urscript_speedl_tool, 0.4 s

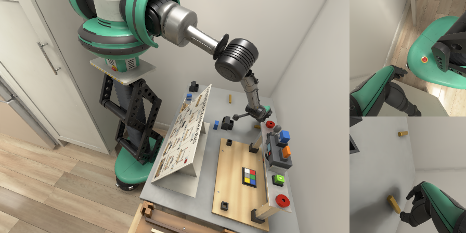R 512 636 589, 63 75 -17, 26 0 97, 22, tips 15 21 125, 15 72 125, 6 44 75, -10 40 66, -21 39 59. L -384 968 971, -46 76 -46, -65 -64 -41, 96, tips 15 12 123, 21 -106 124, 4 -106 125, -13 -107 122, -28 -104 102. Base. Camera 1484, 2 72 70, 100 -3 0

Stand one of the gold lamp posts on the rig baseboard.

speedl(in_tool([0.030, -0.010, 0.029, 0.00, 0.02, 0.00]), a=5) # right
rq_move(221) # right
set_thumb([0.000, 0.019, 0.000]) # right
set_index([0.001, -0.009, -0.002]) # right
set_middle([0.000, 0.000, 0.000]) # right
set_ring([0.000, 0.000, 0.000]) # right
set_little([0.000, 0.000, 0.000]) # right
speedl(in_tool([0.000, 0.000, 0.000, 0.00, 0.00, 0.00]), a=5) # left
rq_move(0) # left
set_thumb([0.000, 0.000, 0.000]) # left
set_index([0.000, 0.000, 0.000]) # left
set_middle([0.000, 0.000, 0.000]) # left
set_ring([0.000, 0.000, 0.000]) # left
set_little([0.000, 0.000, 0.000]) # left
set_base([0.000, 0.000, 0.000])
